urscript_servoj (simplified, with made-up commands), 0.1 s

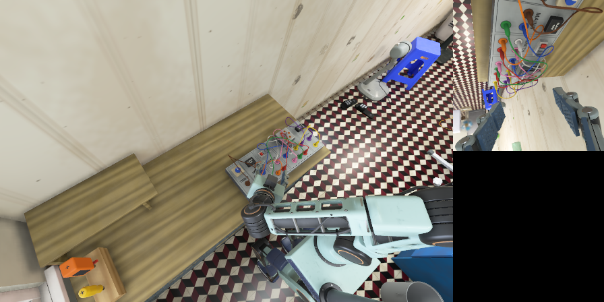R joints -21 3 27 124 -51 85 132, 371 60 254, 38 -72 -58, 89 46 0, 76. Torso joints 312. Base. Camera 248 396 952, 36 -30 -88, -58 -81 4
servoj([-0.3743, 0.0496, 0.4787, 2.1618, -0.8933, 1.4760, 2.3000])
rq_move(115)
set_torso([0.312])
set_base([0.000, 0.000, 0.0000])

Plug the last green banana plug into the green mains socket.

halt
